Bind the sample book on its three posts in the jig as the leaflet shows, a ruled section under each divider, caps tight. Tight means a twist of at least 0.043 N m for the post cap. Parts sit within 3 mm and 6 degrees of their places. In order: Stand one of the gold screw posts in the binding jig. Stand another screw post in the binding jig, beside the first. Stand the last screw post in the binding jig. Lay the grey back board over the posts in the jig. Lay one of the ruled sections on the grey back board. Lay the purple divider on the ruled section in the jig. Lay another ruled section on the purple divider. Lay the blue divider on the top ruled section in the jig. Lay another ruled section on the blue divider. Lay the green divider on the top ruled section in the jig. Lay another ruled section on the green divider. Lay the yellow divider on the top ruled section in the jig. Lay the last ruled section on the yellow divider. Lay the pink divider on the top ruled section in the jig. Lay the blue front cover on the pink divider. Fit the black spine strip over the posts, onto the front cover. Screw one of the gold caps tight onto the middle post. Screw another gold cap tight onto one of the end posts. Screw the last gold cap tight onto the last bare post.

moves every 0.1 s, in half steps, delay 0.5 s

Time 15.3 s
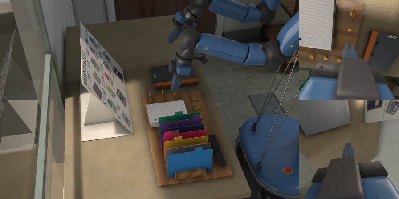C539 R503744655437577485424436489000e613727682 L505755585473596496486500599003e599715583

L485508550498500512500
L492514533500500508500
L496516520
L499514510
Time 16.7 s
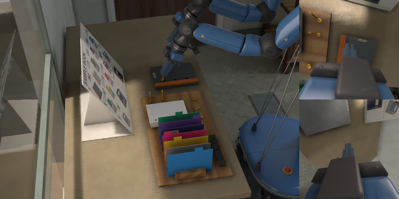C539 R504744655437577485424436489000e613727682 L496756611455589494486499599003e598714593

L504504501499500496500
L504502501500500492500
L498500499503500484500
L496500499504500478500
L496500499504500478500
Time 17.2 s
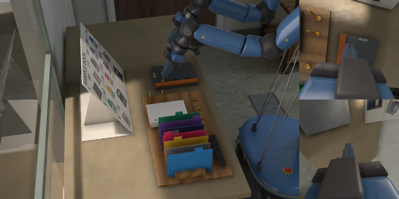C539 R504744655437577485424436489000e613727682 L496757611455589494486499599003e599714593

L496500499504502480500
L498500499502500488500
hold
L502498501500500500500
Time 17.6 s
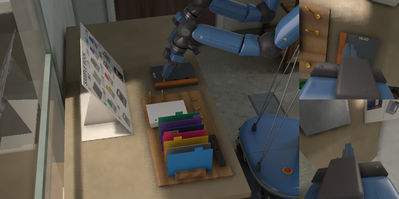C539 R504744655437577485424436489000e613727682 L496758611461592495486500599003e596712594

hold
hold
hold
L500500500
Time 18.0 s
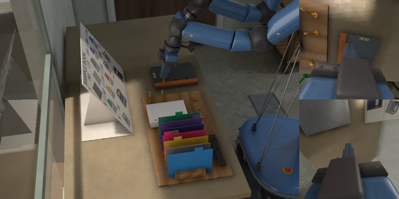C539 R503744655437577485424436489000e613727682 L495758611474597497486500599003e588706594

L500502500500500500517
hold
hold
hold
hold
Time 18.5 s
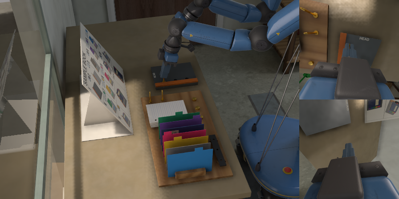C539 R503744655437577485424436489000e613727682 L496758611474597497486499599003e588706594

hold
hold
hold
L502482501
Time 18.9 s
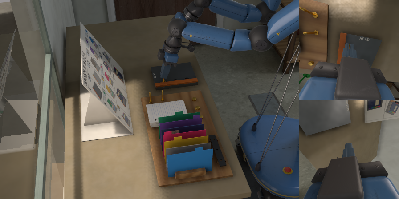C539 R504744655437577485424436489000e613727682 L496759611474597497486499599006e588706594

L502464501
L501458498
L498460491
L497474474
L497488455
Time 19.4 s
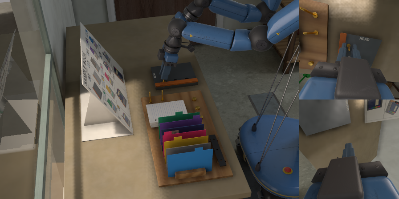C539 R503744655437577485424436489000e613727682 L496758611474597497486500599020e588706594

L497494434
L495496417
L495498417
L495500432498500499500
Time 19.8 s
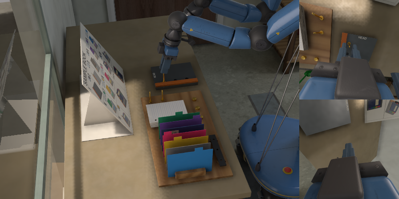C539 R504744655437577485424436489000e613727682 L495750609474597497486499599020e588705594

L496506449
L496508463
L497508474
L499506483
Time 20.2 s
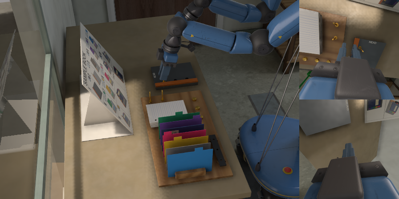C539 R503744655437577485424436489000e613727682 L494748594474597497486499599020e588706588

L500504492
hold
hold
hold
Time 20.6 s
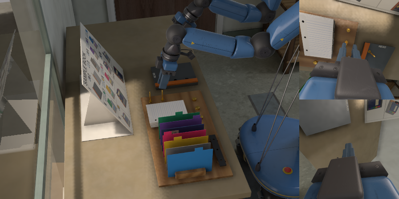C539 R503744655437577485424436489000e613727682 L493750583474597496486500599020e587706583

hold
L500510500
L500522500
L500528500
L500526500
L500524500
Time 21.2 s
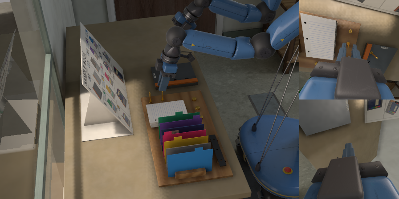C539 R504744655437577485424436489000e613727682 L493751582474597496486500599020e587706582

L502520501
L502510501
hold
hold
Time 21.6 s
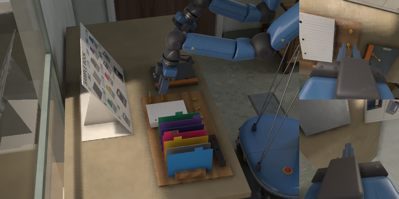C539 R504744655437577485424436489000e613727682 L493756582475597496486500599020e587706582

L500500500500500500480
hold
hold
L500498500
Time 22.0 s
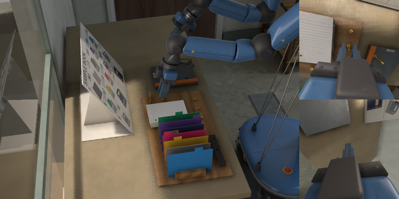C539 R504744655437577485424436489000e613727682 L493759582474597496486500599020e588707582

hold
hold
hold
hold
hold
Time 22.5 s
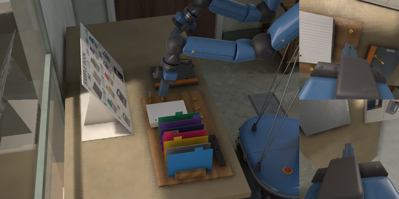C539 R503744655437577485424436489000e613727682 L493759582475597496486500599004e588707582

hold
L501498498
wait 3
L503484505
L505468510499500502500
L515466521499500504500
L525474535500500506500
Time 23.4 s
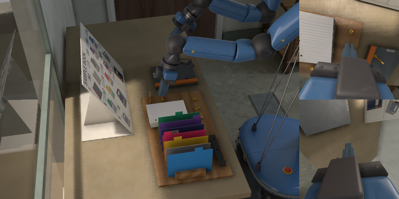C539 R504744655437577485424436489000e613727682 L493759582474597496486500599003e588707582

L536484553499500510500
L545492566498500514500
L548496571498500514500
L544498569498500514500
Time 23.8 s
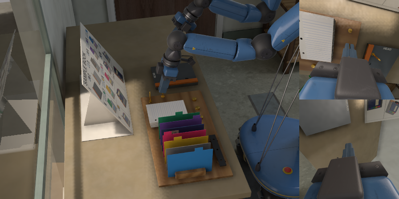C539 R503744655437577485424436489000e613727682 L494754583473596496486500599003e588707582

L527500564498500514500
L512504558498500512500
L501510544500500508500
L498516529
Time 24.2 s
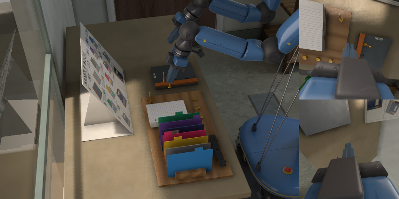C539 R503744655437577485424436489000e613727682 L503751595465594495486500599003e598715586

L499516516
L499512510
L501506504
L500502500499500502500
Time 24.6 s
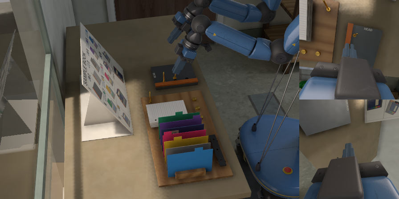C539 R504744655437577485424436489000e613727682 L508752609456590494486500599003e608719591

L500500500
hold
hold
hold
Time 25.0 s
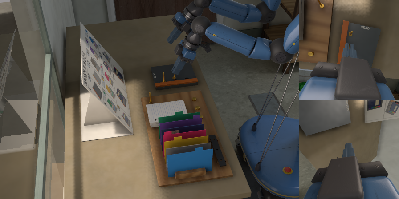C539 R503744655437577485424436489000e613727682 L508755612455589494486500599003e608720592

L504506501
L508512502
L508512500
L506508500501500498500
L504504501501500496500
L502502501500500492500
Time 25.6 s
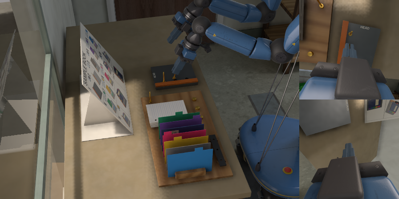C539 R504744655437577485424436489000e613727682 L508755612455589494486500599003e609720592

L500500500503500484500
L498500499504500478500
L498502499503500476500
L498500499502500478500
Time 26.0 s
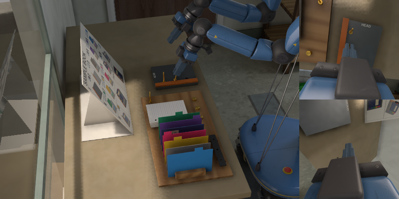C539 R504744655437577485424436489000e613727682 L509757613455589494486500599003e610720592

L500500500
L502498501501500496500
L502498501
hold
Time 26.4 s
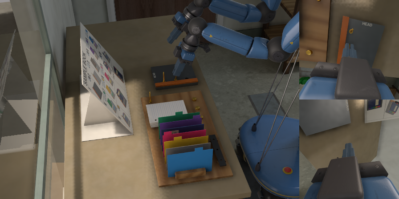C539 R503744655437577485424436489000e613727682 L509758613465593495486500599003e605718593

hold
L502500501
L502500501500500500517
hold
L502500501
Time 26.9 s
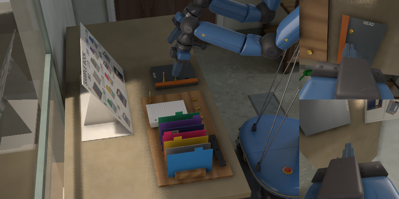C539 R503744655437577485424436489000e613727682 L508758612474597496486500599003e599714593

hold
hold
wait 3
L500480500
L500462500
